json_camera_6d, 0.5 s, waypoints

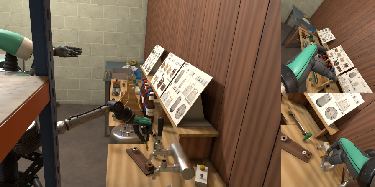R 20 203 994, 21 94 25, 86 -30 42, 0, tips 15 38 124, 16 56 125, 6 45 66, -10 42 59, -22 41 53. L -418 -281 1468, 99 15 -3, -7 29 -96, 96, tips 15 12 123, 21 -106 124, 4 -106 125, -13 -107 122, -28 -104 102. Base. Camera 1494, 6 -95 -31
{"right": {"position": [0.020, 0.203, 0.994], "rotation": [-0.471, -0.132, 0.872, 0.857, -0.300, 0.418], "gripper": 0.000, "thumb": [0.015, 0.038, 0.124], "index": [0.016, 0.056, 0.125], "middle": [0.006, 0.045, 0.066], "ring": [-0.010, 0.042, 0.059], "little": [-0.022, 0.041, 0.053]}, "left": {"position": [-0.418, -0.281, 1.468], "rotation": [0.139, -0.946, -0.294, -0.074, 0.287, -0.955], "gripper": 0.096, "thumb": [0.015, 0.012, 0.123], "index": [0.021, -0.106, 0.124], "middle": [0.004, -0.106, 0.125], "ring": [-0.013, -0.107, 0.122], "little": [-0.028, -0.104, 0.102]}, "base": [0.000, 0.000, 0.000]}

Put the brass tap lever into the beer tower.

{"right": {"position": [0.012, 0.142, 0.887], "rotation": [-0.319, -0.083, 0.944, 0.886, -0.379, 0.266], "gripper": 0.000, "thumb": [0.017, 0.049, 0.120], "index": [0.018, 0.045, 0.121], "middle": [0.006, 0.045, 0.064], "ring": [-0.010, 0.043, 0.056], "little": [-0.022, 0.042, 0.051]}, "left": {"position": [-0.418, -0.280, 1.468], "rotation": [0.140, -0.946, -0.294, -0.074, 0.286, -0.955], "gripper": 0.096, "thumb": [0.015, 0.012, 0.123], "index": [0.021, -0.106, 0.124], "middle": [0.004, -0.106, 0.125], "ring": [-0.013, -0.107, 0.122], "little": [-0.028, -0.104, 0.102]}, "base": [0.000, 0.000, 0.000]}
